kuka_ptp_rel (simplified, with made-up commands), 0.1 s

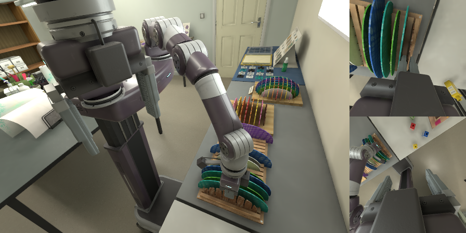R joints 35 -5 13 118 0 54 -10, 290 -353 476, 0 0 -100, -43 -90 0, 94. L joints -44 88 8 37 -1 46 41, 443 -184 88, 0 1 -100, -6 -100 -1, 10. Torso joints 948. Base. Camera 451 -490 613, -39 72 -58, 91 39 -13

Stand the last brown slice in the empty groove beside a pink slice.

L: PTP_REL {A1 -0.03, A2 -0.09, A3 0.10, A4 0.13, A5 0.01, A6 -0.02, A7 0.02}
L: GRIP(0.1)
